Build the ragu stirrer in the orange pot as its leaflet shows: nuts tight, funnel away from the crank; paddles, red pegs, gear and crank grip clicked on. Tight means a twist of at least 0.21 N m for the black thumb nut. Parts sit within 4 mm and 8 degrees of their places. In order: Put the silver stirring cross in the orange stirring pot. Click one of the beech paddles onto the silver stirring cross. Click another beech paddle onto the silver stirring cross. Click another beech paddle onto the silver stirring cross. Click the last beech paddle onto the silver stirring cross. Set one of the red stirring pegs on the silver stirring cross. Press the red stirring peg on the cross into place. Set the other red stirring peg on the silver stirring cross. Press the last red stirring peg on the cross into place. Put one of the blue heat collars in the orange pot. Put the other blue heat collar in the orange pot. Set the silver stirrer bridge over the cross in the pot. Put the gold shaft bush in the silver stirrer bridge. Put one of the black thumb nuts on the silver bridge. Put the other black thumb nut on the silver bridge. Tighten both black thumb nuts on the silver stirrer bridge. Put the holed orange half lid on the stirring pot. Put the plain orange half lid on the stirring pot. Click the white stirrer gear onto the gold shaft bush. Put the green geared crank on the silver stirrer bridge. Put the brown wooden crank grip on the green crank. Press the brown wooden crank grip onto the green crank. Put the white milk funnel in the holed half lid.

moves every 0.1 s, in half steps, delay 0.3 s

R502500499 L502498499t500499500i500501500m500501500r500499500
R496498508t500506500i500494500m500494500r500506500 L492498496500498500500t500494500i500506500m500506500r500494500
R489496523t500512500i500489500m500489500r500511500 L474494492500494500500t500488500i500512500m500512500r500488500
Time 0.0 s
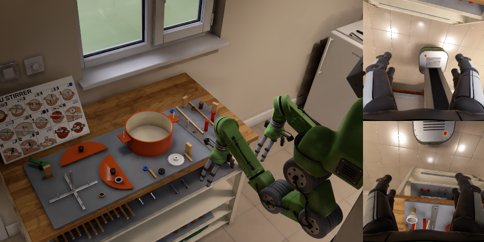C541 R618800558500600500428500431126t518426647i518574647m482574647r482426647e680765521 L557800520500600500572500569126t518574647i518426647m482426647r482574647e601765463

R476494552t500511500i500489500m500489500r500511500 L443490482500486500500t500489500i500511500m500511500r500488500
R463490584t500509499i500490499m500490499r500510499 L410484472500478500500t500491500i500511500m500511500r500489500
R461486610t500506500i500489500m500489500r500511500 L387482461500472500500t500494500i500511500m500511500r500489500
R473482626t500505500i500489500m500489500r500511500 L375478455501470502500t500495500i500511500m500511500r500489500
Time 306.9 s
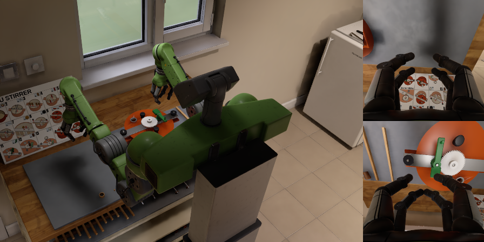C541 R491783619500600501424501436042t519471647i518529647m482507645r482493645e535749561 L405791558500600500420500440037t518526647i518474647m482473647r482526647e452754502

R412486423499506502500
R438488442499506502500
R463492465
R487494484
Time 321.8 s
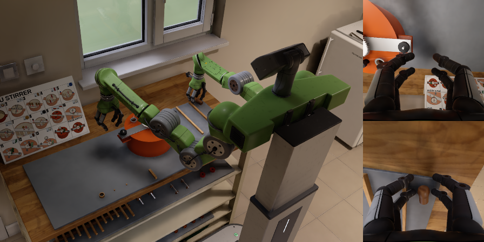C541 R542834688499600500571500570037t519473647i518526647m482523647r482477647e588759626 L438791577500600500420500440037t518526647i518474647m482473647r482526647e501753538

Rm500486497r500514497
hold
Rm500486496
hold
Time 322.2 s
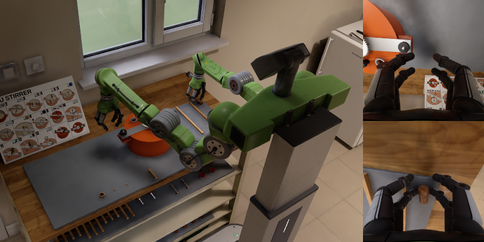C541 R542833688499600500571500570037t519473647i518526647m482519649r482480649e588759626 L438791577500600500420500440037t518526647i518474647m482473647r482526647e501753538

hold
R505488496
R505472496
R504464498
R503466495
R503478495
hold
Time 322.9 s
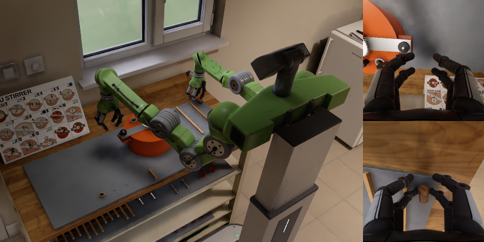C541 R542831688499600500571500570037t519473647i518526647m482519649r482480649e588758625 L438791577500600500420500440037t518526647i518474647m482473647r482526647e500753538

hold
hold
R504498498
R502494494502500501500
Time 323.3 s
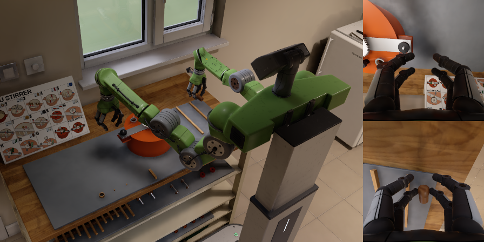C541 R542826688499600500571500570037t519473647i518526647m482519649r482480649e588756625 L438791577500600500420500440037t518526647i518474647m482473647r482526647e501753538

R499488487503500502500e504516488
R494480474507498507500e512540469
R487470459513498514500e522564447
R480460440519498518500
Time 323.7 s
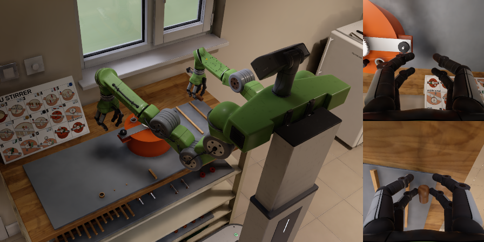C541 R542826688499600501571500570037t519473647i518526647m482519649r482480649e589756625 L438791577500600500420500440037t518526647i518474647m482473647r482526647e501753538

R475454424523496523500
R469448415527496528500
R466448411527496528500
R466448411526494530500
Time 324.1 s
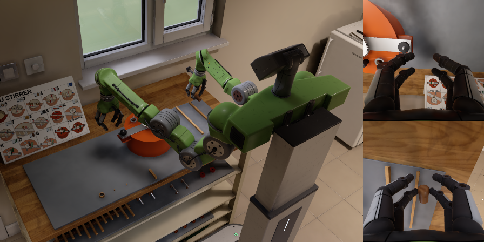C541 R538820680490599510570500571037t519473647i518526647m482519649r482480649e593769613 L438791577500600500420500440037t518526647i518474647m482473647r482526647e500753538

R464448412526494530500
R464448412526496530500
R465448413527496531500
R465448413526494533500
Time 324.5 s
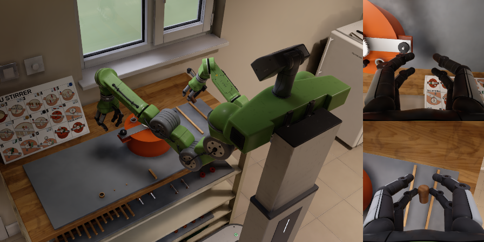C541 R531808661468590529567500574037t519473647i518526647m482519649r482480649e602782593 L438791576500600500420500440037t518526647i518474647m482473647r482526647e500753538

R465448413526494533500
R465448413526494533500
R464452412526494533500
R462456411527496535500
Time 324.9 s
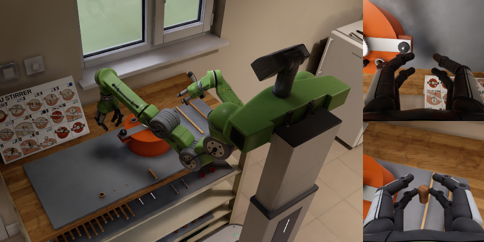C541 R522797643448573544565500576037t519473647i518526647m482519649r482480649e610791578 L438791577500600500420500440037t518526647i518474647m482473647r482526647e500753538

R460460409527496535500
R460464409527494535500
R460468409528494537500
R465476417525494534500
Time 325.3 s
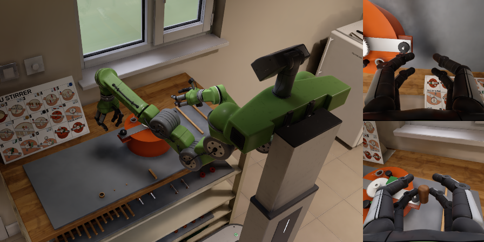C541 R513786624432548555562500578037t519473647i518526647m482519649r482480649e617798568 L438791577500600500420500440037t518526647i518474647m482473647r482526647e500753538

R470490428521494529500
R477502445516496523500
R487510467510496514500
R495510482506498509500
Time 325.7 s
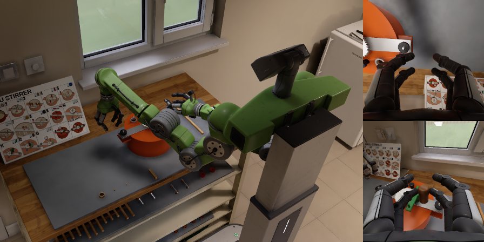C541 R505778605421519559560500580037t519473647i518526647m482519649r482480649e621805563 L438791577500600500420500440037t518526647i518474647m482473647r482526647e500753538

hold
hold
hold
hold
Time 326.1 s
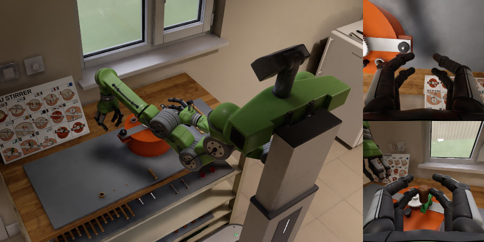C541 R501779597419505558558500581037t519473647i518526647m482519649r482480649e622809562 L438791577500600500420500440037t518526647i518474647m482473647r482526647e500753538

hold
hold
R502500501
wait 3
R503498499
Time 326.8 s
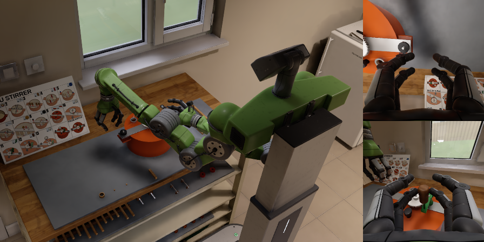C541 R501779597419504558558500581037t519473647i518526647m482519649r482480649e622809562 L438791577500600500420500440037t518526647i518474647m482473647r482526647e500753538

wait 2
R503506499499500497500e506486502
R503512499497500493500e506486502
R504514501
R504516501
R503518499
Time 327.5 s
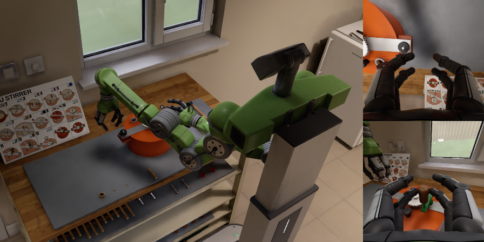C541 R501780597419506558558499581037t519473647i518526647m482519649r482480649e622808562 L438791577500600500420500440037t518526647i518474647m482473647r482526647e500753538

R503520499
R503518499
R503516499
R503512499
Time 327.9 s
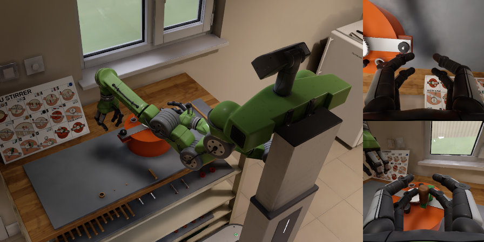C541 R501785597419507558558499581037t519473647i518526647m482519649r482480649e624808562 L438791577500600500420500440037t518526647i518474647m482473647r482526647e500753538

R503508499
R503506499
hold
hold
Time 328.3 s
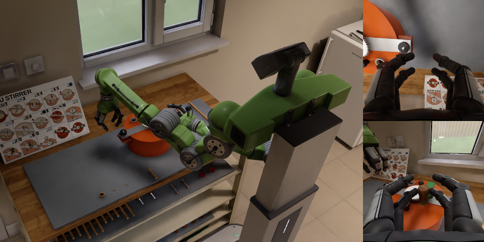C541 R501788597419507558558499581037t519473647i518526647m482519649r482481649e625809562 L438791577500600500420500440037t518526647i518474647m482473647r482526647e500753538

Rt500519499i500490501m500511500r500489500
Rt500519500m500512500r500488500
Ri500490501m500512500r500488500
Ri500488499m500507499r500494499
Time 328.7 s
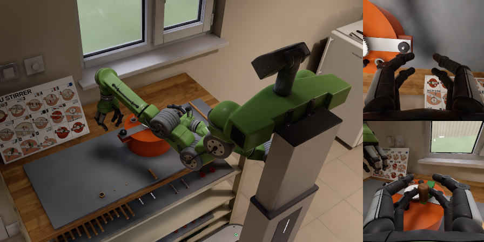C541 R501788597419507558558499581036t519474647i518526647m482518649r482481649e625809562 L438791577500600500420500440037t518526647i518474647m482473647r482526647e500753538

Rm500500498r500500498
Rm500498498r500502498
Rr500502499
hold
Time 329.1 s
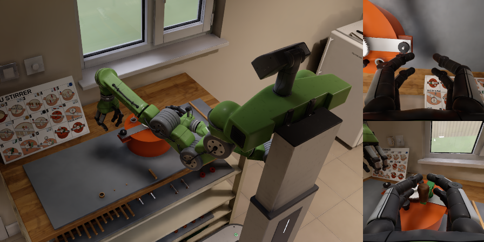C541 R501788597419507558558499581005t519492647i518512648m482530649r482470649e625809562 L438791577500600500420500440037t518526647i518474647m482473647r482526647e500753538

hold
R503502499
R503508499
R503512499
R503512499
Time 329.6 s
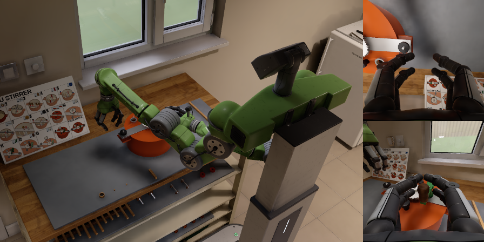C541 R501788597419507558558499581000t519492647i518508647m482528647r482472647e625809562 L438791577500600500420500440037t518526647i518474647m482473647r482526647e500753538

R503510499
R503508499
hold
Rt499500499
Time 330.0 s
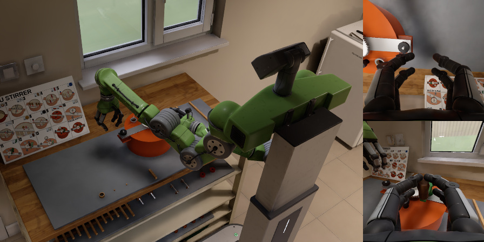C541 R501791597419507558558499581000t519492647i518508647m482528647r482472647e625810562 L438791577500600500420500440037t518526647i518474647m482473647r482526647e500753538

R503502499
hold
Ri500499499
hold
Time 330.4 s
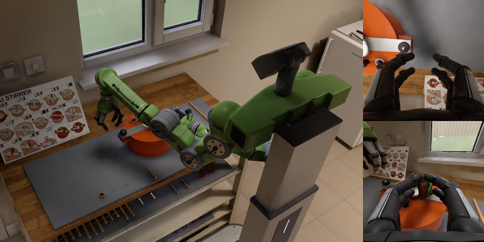C541 R501792597419507558558499581000t519492647i518508647m482528647r482472647e626810562 L438791577500600500420500440037t518526647i518474647m482473647r482526647e500753538

R504502498
R504504498
R503506499
R503506499
hold
Rt500500501i500501501
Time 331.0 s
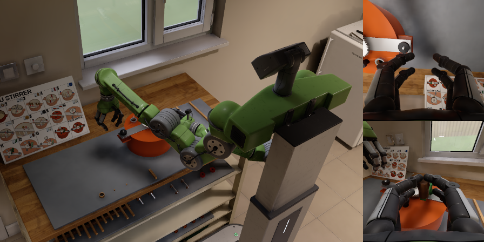C541 R501792597419507558558499581000t518492646i518508646m482528647r482472647e626810562 L438791577500600500420500440037t518526647i518474647m482473647r482526647e500753538

hold
Rt501500502i500501502
hold
R503504499t500500501i500500501
R503494499t499500499
R502484501
R502474501i500500498
R503470499
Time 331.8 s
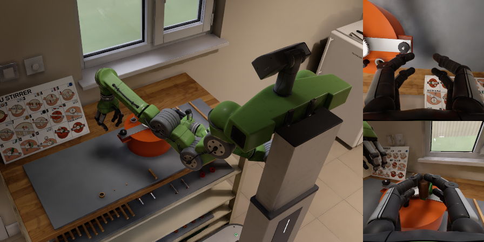C541 R501792597419507558558499582000t519492648i518508648m482528647r482472647e626810562 L438791577500600500420500440037t518526647i518474647m482473647r482526647e500753538

R504482498i500500499
R504492498
hold
hold
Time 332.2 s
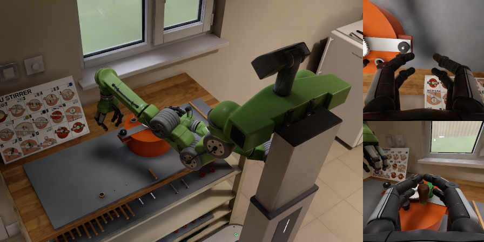C541 R501788598419507558558499581000t518492647i518508646m482528647r482472647e625809562 L438791577500600500420500440037t518526647i518474647m482473647r482526647e500753538

hold
R503482499t500488499i500511500m500492499r500509499
R503462499t500483499i500517500m500497499r500503499
R505442503t500480500i500521500m500504500r500496500
R508432513498502499500t500481500i500520500m500513500r500487500
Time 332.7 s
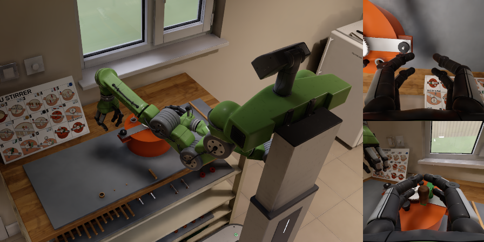C541 R501787597419507558558499581000t518492647i518508646m482528647r482472647e624809562 L438791577500600500420500440037t518526647i518474647m482473647r482526647e500753538

R516452533496506495500t500484500i500517500m500515500r500485500
R523478558492510490500t500490500
R536502585487518486500i500506500
R548514606484522484500
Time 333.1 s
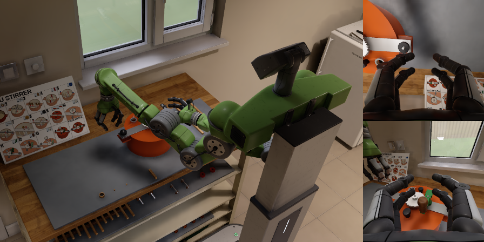C541 R501776599419508558558500581043t518470647i518529647m482529647r482471647e621806562 L438791577500600500420500440037t518526647i518474647m482473647r482526647e500753538

R555520613484524481500
R561520615481526482500
R566520611479528481500
R572522608476528481500
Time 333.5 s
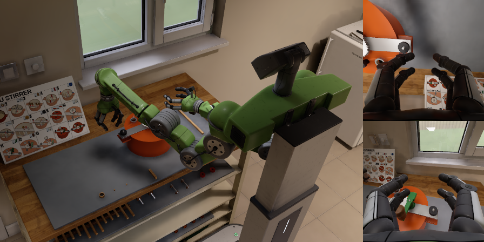C541 R508776616427520566567500574063t518460646i518539647m482539646r482460647e619802564 L438791577500600500420500440037t518526647i518474647m482473647r482526647e500753538

R577524604475528483500
R583524601475530483500
R589524596474530485500
R596526590471532485500
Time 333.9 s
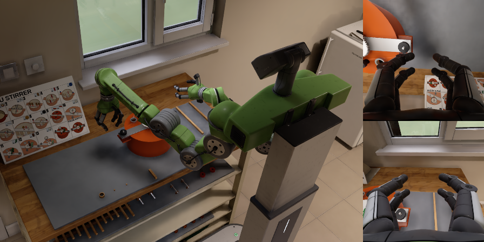C541 R522781641445540573580500560063t518460647i518539647m482540646r482460646e616798570 L438791577500600500420500440037t518526647i518474647m482473647r482526647e500753538

R600524584470532487500
R605524577469532488500
R610526569469532488500
R616526561470532491500
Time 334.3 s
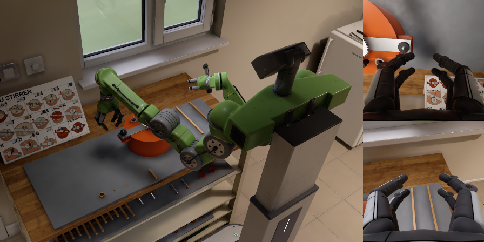C541 R541788662466560573591500542063t518460646i518539647m482540646r482460646e614793578 L438791577500600500420500440037t518526647i518474647m482473647r482526647e500753538

R620526551468530493500
R623526544467530494500
R627526534468530497500
R630526526470530498500
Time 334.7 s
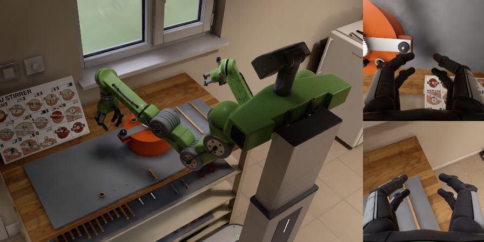C541 R565794678487577562598500520063t518460647i518539647m482540646r482460646e614786588 L438791577500600500420500440037t518526647i518474647m482473647r482526647e500753538

R631526518471528500500
R629524511472528502500e537484535
R631524503472528502500e537488538
R633524497472526502500
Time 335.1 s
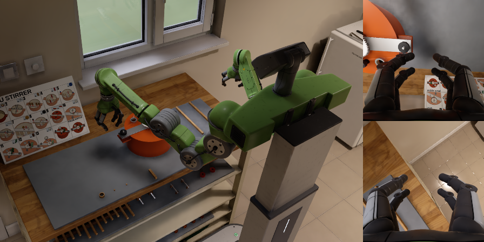C541 R593801685501590543600501498063t518460647i518539647m482540646r482460646e620781596 L438791577500600500420500440037t518526647i518474647m482473647r482526647e500753538

R632524492472526505500
R628522487475526507500
R622520482478522507500
R608518480481518506500
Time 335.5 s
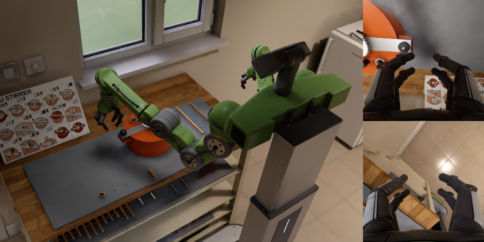C541 R621806686505597522597500477063t518460647i518539647m482540646r482460646e629777603 L438791577500600500420500440037t518526647i518474647m482473647r482526647e500753538

R577512483485514504500
R548508487492510502500
R522502493
Re501490503
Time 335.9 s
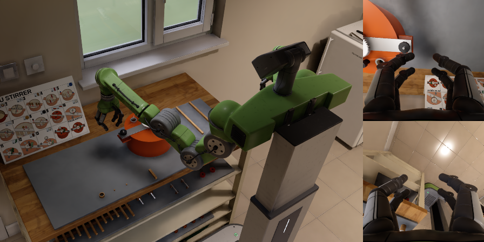C541 R647811683501600504592501461063t518460646i518539647m482540646r482460646e639773607 L438791577500600500420500440037t518526647i518474647m482473647r482526647e500753538

hold
hold
hold
R501500498500500500500
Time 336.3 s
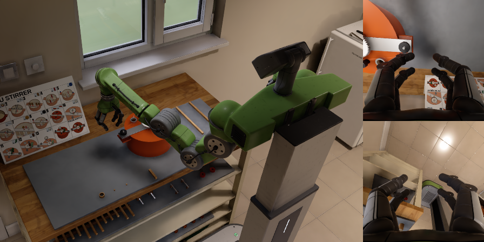C541 R654812681500600500590500457063t518460646i518539647m482540646r482460646e642771608 L438791577500600500420500440037t518526647i518474647m482473647r482526647e500753538

B500502500
B499509500
B498518500
B497528500
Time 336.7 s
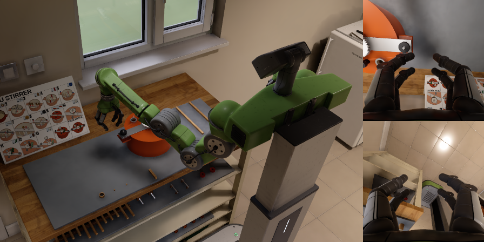C541 R653813681500600500590500457063t518460647i518539647m482540646r482460646e642771608 L438791577500600500420500440037t518526647i518474647m482473647r482526647e500753538

B495538500
B494546500
R497494493 B494552500
B494557500
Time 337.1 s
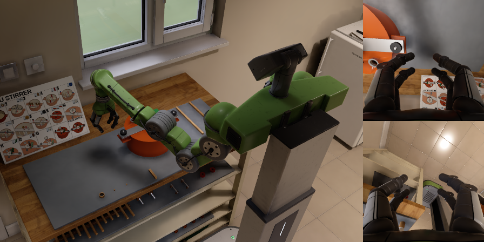C541 R647813676500600500590500457063t518460647i518539647m482540646r482460646e636771603 L432791571500600500420499440037t518526647i518474647m482473647r482526647e495753533

B493561500
B492564500
B492566500
B493566501
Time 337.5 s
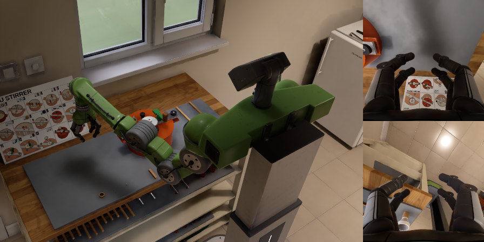C541 R629812659500600500590500457063t518460646i518539647m482540646r482460646e620771588 L413791555500600500420500440037t518526647i518474647m482473647r482526647e478753519

B493563501
B493559500
B493554500
B494548500
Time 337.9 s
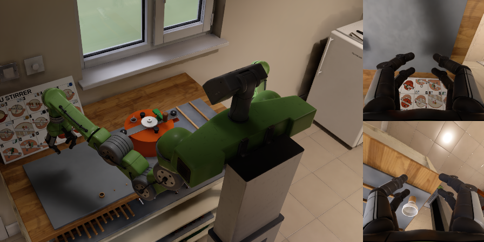C541 R607812640500600500590500457063t518460646i518539647m482540646r482460646e598771569 L392791536500600500420500440037t518526647i518474647m482473647r482526647e457753500

B495541500
B497533500
B498524500
B498514500
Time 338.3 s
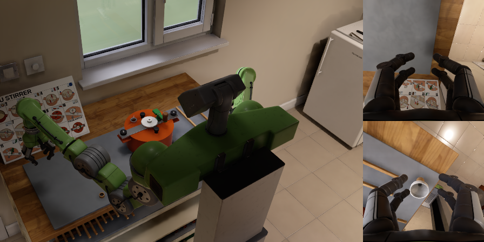C541 R590812625500600500590500457063t518460647i518539647m482540646r482460646e580771553 L374791520500600500420500440037t518526647i518474647m482473647r482526647e439753484

hold
hold
hold
hold
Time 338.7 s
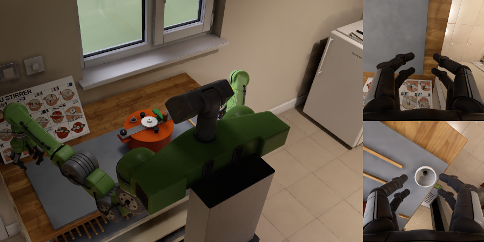C541 R582812619500600500590500457063t518460646i518539647m482540646r482460646e572771546 L367792514500600500420500440037t518526647i518474647m482473647r482526647e430753476

hold
hold
hold
hold
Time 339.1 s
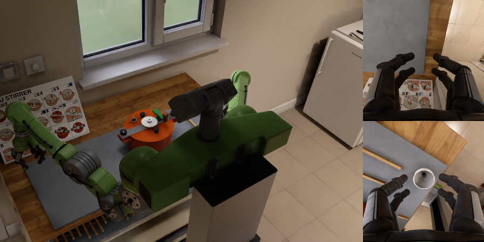C541 R584813620500600500590500457063t518460647i518539647m482540646r482460646e572771546 L369791515500600500420500440037t518526647i518474647m482473647r482526647e431753476

hold
hold
hold
hold
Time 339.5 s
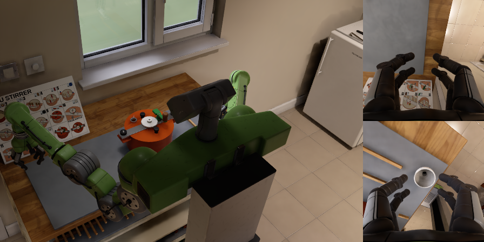C541 R583812619500600500590500457063t518460646i518539647m482540646r482460646e572771546 L368791515500600500420500440037t518526647i518474647m482473647r482526647e431753476

hold
hold
R499498497
R498498496
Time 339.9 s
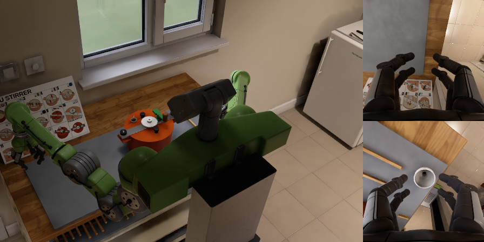C541 R583812619500600500590500457063t518460647i518539647m482540646r482460646e572771546 L368791515500600500420500440037t518526647i518474647m482473647r482526647e431753476

hold
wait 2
R505518496
R508538496
R507544497
